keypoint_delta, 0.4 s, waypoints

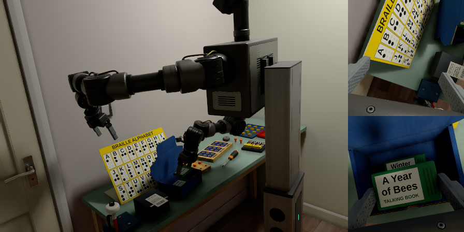R -16 642 1284, -31 93 21, 56 0 83, 97. L -356 402 1230, 23 93 30, 78 0 -62, 110. Base. Camera 751, -3 27 96, 99 10 0

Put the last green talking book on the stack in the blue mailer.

R484554512505499508494499492 L500500500 B500500500
